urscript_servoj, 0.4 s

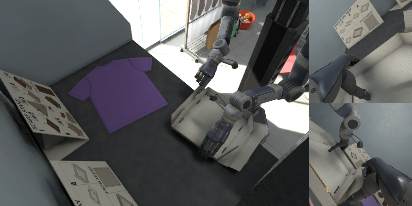R joints -26 -34 -7 120 -65 -16 45, 379 -67 855, 68 2 -73, 65 45 62, 73, tips 18 -14 122, 15 104 124, 6 43 74, -10 40 66, -21 39 60. L joints 6 7 -22 95 -21 -55 30, 537 144 787, 25 4 -97, -96 -13 -25, 96, tips 12 11 122, 21 -106 124, 4 -106 125, -12 -107 122, -28 -104 103. Torso joints 559. Base. Camera 970 356 1738, -34 -47 -82, -77 64 -4
servoj([-0.4456, -0.5981, -0.1241, 2.0899, -1.1281, -0.2875, 0.7933]) # right
rq_move(62) # right
set_thumb([0.018, -0.014, 0.122]) # right
set_index([0.015, 0.104, 0.124]) # right
set_middle([0.006, 0.043, 0.074]) # right
set_ring([-0.010, 0.040, 0.066]) # right
set_little([-0.021, 0.039, 0.060]) # right
servoj([0.1105, 0.1213, -0.3905, 1.6587, -0.3643, -0.9572, 0.5154]) # left
rq_move(0) # left
set_thumb([0.012, 0.011, 0.122]) # left
set_index([0.021, -0.106, 0.124]) # left
set_middle([0.004, -0.106, 0.125]) # left
set_ring([-0.012, -0.107, 0.122]) # left
set_little([-0.028, -0.104, 0.103]) # left
set_torso([0.559])
set_base([0.000, 0.000, 0.0000])

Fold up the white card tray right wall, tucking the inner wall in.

servoj([-0.5539, -0.5572, -0.0455, 2.1133, -0.9107, -0.3700, 0.7029]) # right
rq_move(72) # right
set_thumb([0.021, -0.010, 0.123]) # right
set_index([0.016, 0.105, 0.124]) # right
set_little([-0.021, 0.039, 0.059]) # right
servoj([0.1137, 0.0975, -0.3887, 1.6313, -0.3948, -0.8975, 0.5415]) # left
set_thumb([0.016, 0.008, 0.123]) # left
set_ring([-0.012, -0.107, 0.121]) # left
